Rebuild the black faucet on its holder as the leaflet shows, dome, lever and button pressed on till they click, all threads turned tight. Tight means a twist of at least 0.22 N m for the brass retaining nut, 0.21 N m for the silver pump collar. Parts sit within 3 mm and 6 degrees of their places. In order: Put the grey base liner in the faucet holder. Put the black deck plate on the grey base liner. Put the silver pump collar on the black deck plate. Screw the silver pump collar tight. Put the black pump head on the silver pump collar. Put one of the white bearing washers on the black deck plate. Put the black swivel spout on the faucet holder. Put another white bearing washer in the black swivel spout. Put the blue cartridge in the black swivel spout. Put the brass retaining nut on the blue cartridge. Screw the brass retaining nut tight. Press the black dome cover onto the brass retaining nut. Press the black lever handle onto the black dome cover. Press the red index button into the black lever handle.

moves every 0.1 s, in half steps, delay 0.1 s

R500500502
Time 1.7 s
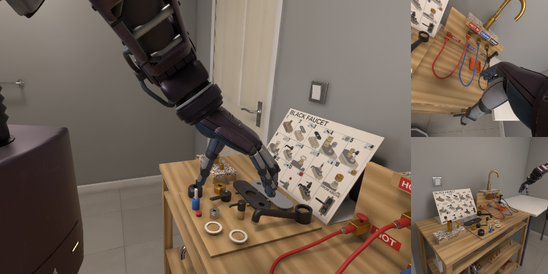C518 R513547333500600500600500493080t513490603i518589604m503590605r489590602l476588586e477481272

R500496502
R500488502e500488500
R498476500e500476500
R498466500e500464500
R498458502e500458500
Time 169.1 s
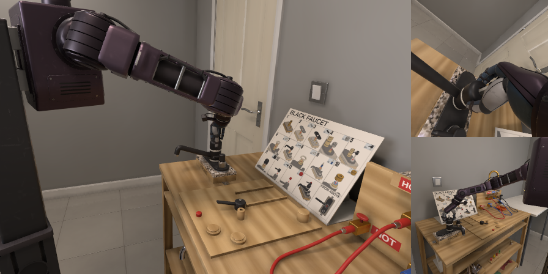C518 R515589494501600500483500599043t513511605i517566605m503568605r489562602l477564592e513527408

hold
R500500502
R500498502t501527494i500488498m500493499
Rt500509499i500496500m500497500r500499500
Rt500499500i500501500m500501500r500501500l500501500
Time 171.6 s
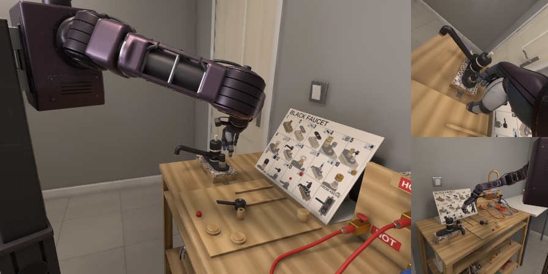C518 R526585451501600501482500598045t513510604i518568605m503568605r490569602l477571592e516520367

R521552408
R523552407500498500500
R522552411
R520550420
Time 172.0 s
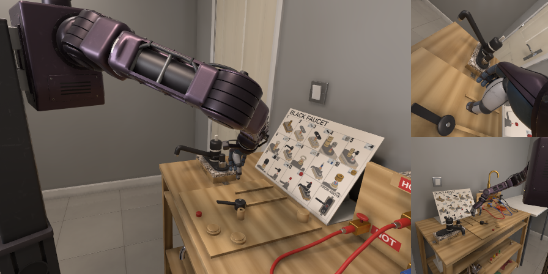C518 R530596432501600501481499598045t513510604i518568605m503568605r490569602l477571592e511521356

R514550440
R507546464
R503542483
R499536496
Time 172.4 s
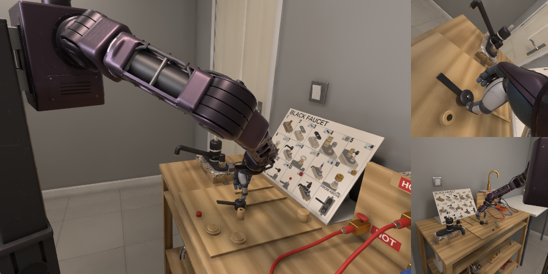C518 R533607422501600501481499598045t513510604i518568605m503568605r490569602l477571592e509525354

R498522500
hold
hold
R498498502
hold
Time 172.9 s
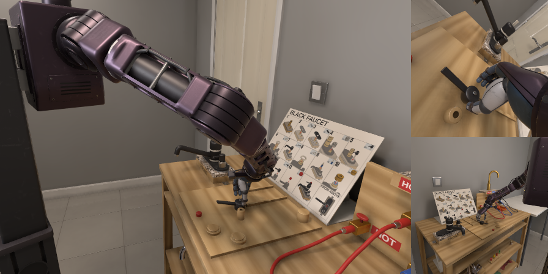C518 R533609422501600501481499598045t513510604i518568605m503568605r490569602l477571592e509527355

R498504500500502500500e503496503
R496514499498506500500
R496520499498506500500
R496524499498504500500
